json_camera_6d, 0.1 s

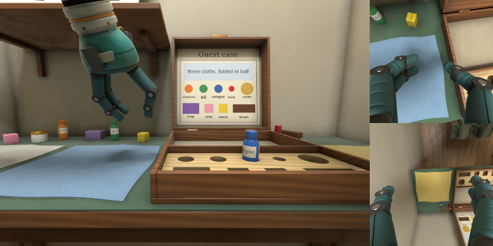R 420 -263 72, 0 99 12, -100 0 0, 126, tips 0 -75 146, 12 74 147, -12 74 147. L -105 -25 312, 13 75 65, 98 2 -22, 43, tips 0 31 146, 12 -30 147, -12 -30 146. Base. Head 0 7. Camera 119, 0 -99 -12
{"right": {"position": [0.420, -0.263, 0.072], "rotation": [0.001, 0.119, -0.993, -1.000, -0.002, -0.001], "gripper": 0.126, "thumb": [0.000, -0.075, 0.146], "index": [0.012, 0.074, 0.147], "middle": [-0.012, 0.074, 0.147]}, "left": {"position": [-0.105, -0.025, 0.312], "rotation": [0.178, -0.666, 0.725, 0.975, 0.021, -0.220], "gripper": 0.043, "thumb": [0.000, 0.031, 0.146], "index": [0.012, -0.030, 0.147], "middle": [-0.012, -0.030, 0.146]}, "base": [0.000, 0.000, 0.000], "head": [-0.001, 0.119]}

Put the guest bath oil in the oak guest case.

{"right": {"position": [0.420, -0.262, 0.072], "rotation": [0.001, 0.119, -0.993, -1.000, -0.001, -0.001], "gripper": 0.126, "thumb": [0.000, -0.075, 0.146], "index": [0.012, 0.074, 0.147], "middle": [-0.012, 0.074, 0.147]}, "left": {"position": [-0.140, -0.022, 0.328], "rotation": [0.136, -0.667, 0.733, 0.985, 0.015, -0.170], "gripper": 0.043, "thumb": [0.000, 0.031, 0.146], "index": [0.012, -0.030, 0.147], "middle": [-0.012, -0.030, 0.146]}, "base": [0.000, 0.000, 0.000], "head": [-0.002, 0.120]}
